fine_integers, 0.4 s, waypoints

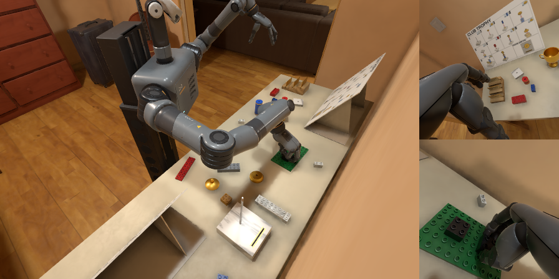R 580 -70 787, 4 2 -100, 86 -51 3, 25, tips 15 25 123, 25 66 125, 6 67 124, -14 43 56. L 380 452 1058, 0 0 -100, -100 0 0, 96, tips 17 13 122, 29 -106 123, 6 -107 125, -18 -107 121. Base. Camera 469 -740 1512, -24 67 -70, 96 28 -6
57979,-6989,78714,27239,15494,731,2510,1483,2467,12305,2519,6561,12501,560,6692,12392,-1360,4321,5621,37982,45246,105845,-22195,22217,-36,9600,1684,1264,12196,2906,-10598,12349,560,-10690,12459,-1799,-10703,12099,0,0,0

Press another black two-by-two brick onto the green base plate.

57967,-7055,79263,27237,15492,742,3014,1506,2156,12339,2525,6822,12520,560,6864,12404,-1344,4277,5658,38241,45249,105792,-22208,22230,-6,9600,1684,1264,12196,2906,-10598,12349,560,-10690,12459,-1799,-10702,12099,5,0,4
